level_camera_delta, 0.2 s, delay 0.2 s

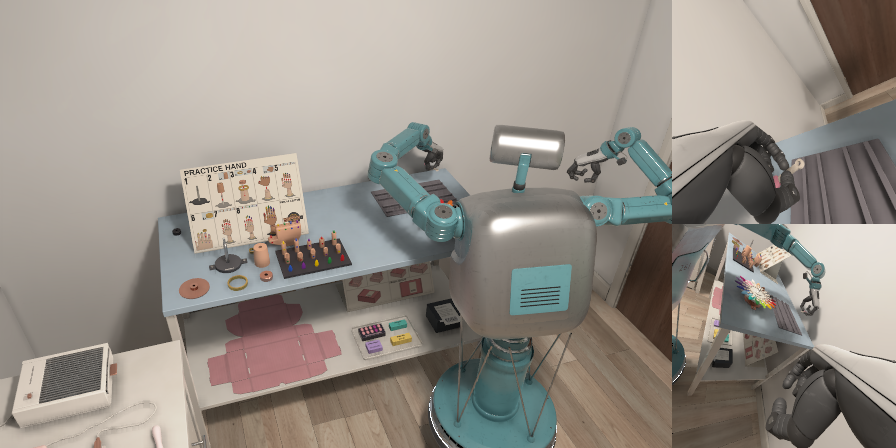R 872 1055 1719, 0 100 0, -89 0 46, 8, tips 18 31 106, 18 64 108, 7 43 74. L 369 1113 1934, -1 100 0, -70 -1 -72, 0, tips 18 -35 106, 19 -53 108, 6 -44 69. Base. Camera 1221, -1 58 81, 100 2 0

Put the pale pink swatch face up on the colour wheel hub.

R500500500500500500499t500500500i500500500m500500500 L485443475500460499501t500497499i500502499m500500500
